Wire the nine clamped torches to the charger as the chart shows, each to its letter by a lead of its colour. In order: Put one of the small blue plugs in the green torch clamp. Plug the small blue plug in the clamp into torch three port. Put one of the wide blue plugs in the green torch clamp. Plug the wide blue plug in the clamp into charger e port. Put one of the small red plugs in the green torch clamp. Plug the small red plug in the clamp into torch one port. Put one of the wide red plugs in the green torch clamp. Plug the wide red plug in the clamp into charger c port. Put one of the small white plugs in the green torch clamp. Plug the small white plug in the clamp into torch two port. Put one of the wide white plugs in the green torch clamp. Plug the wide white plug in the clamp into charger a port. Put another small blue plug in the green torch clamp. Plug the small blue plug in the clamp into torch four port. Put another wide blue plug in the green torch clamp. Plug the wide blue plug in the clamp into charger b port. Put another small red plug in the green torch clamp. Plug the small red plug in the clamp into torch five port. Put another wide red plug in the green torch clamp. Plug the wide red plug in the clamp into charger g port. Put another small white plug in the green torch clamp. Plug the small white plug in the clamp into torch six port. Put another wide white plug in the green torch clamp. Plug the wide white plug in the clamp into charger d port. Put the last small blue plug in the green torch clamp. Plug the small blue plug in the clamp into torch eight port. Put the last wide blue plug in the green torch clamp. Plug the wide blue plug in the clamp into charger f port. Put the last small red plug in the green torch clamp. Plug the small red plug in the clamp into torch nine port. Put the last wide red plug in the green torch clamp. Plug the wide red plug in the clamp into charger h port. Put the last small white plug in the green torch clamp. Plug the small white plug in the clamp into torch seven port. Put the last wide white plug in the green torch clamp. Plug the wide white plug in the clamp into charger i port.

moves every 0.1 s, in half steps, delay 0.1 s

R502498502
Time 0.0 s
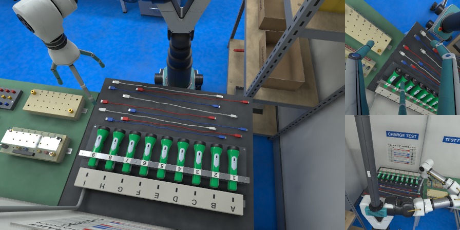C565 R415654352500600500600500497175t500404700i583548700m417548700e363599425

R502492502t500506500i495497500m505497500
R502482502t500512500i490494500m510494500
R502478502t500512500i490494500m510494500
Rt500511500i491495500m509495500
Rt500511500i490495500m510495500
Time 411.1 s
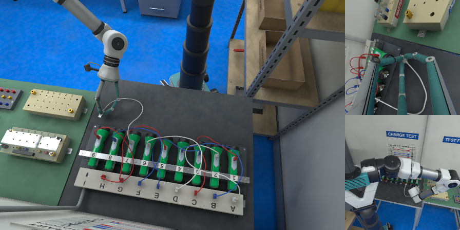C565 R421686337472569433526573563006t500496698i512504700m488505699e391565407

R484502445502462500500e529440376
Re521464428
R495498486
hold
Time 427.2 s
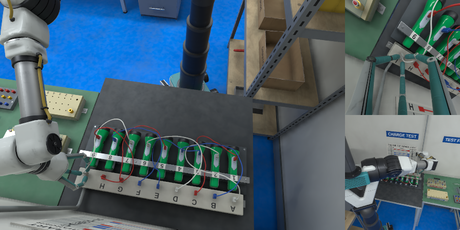C565 R419675273514599501599487492017t500485699i513508699m487508699e413574361

R492446507494500496500t500498500i502501500m498501500
R487420509487500493500
R483402515481502491500t500498500i502501500m498501500
R478394528479504490500t500493500i507504500m493504500
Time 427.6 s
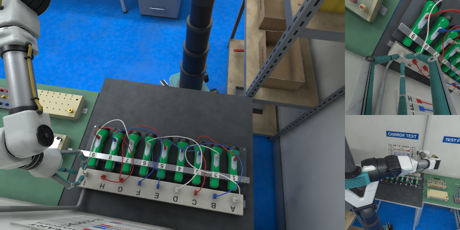C565 R418668273516599497598484493021t500483700i515509699m485509700e409570364

R475390542479506490500t500488500i511506500m489506500
R471394562483510491500t500484500i514508500m486508500
R466400579490514495500t500483500i515509500m485508500e472326556
R461412595496518496500t500483500i515509500m485509500e488334555
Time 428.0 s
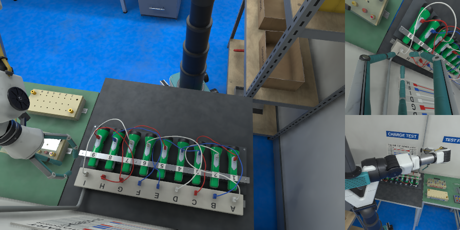C565 R414652278520597486597479491052t500467700i528516700m472516700e399547373

R456424606498520498500
R451438616500522498500
R447448620502522500500
R445454624502522500500
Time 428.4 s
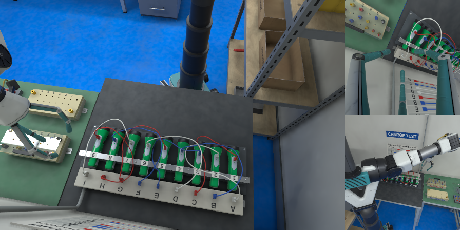C565 R407640294519597482596478481080t500453700i540523700m460523700e399519383

R447460620502522500500
R463472591
R480484556
hold
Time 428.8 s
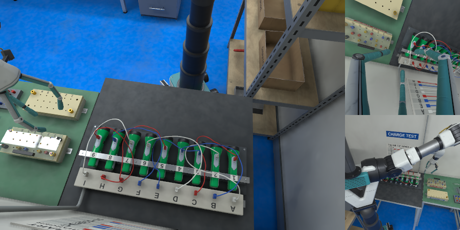C565 R399635311517597480593478471080t500453700i540523699m460523700e401504394

R498496506502502500500
R500498502
hold
hold
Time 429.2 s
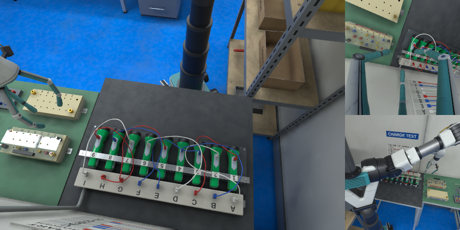C565 R398634312517597481593478470080t500453700i540523699m460523700e401502395

hold
hold
hold
hold
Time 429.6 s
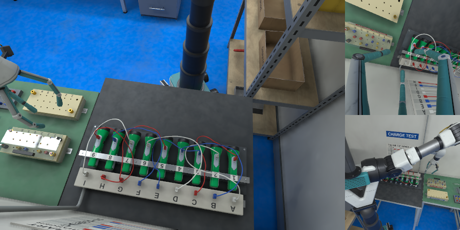C565 R398634312517597481593478470080t500453700i540523699m460523700e401503395

hold
hold
hold
hold
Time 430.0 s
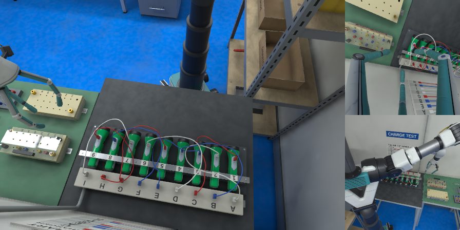C565 R398634312517597481593478470080t500453700i540523699m460523700e401503395

done
